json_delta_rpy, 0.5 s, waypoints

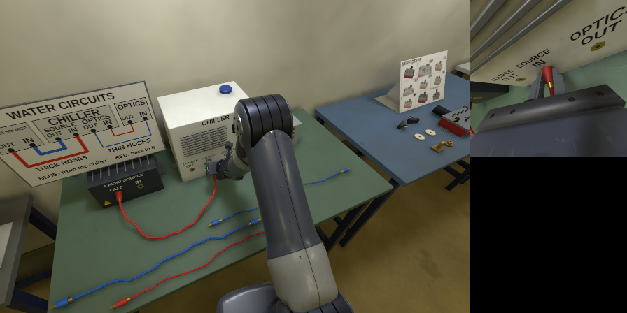R 646 177 70, 64 41 -65, 29 -91 -28, 19. Base. Camera 22 145 772, 69 -8 -72, -11 -99 0

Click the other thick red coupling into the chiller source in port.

{"arm": {"position": {"x": -0.9, "y": -0.3, "z": 0.2}, "rotation": {"roll": 0.2, "pitch": 0.6, "yaw": -0.1}, "grip": 0.30}, "base": {"forward": 0.3, "left": -0.6, "turn_left": 0.0}}
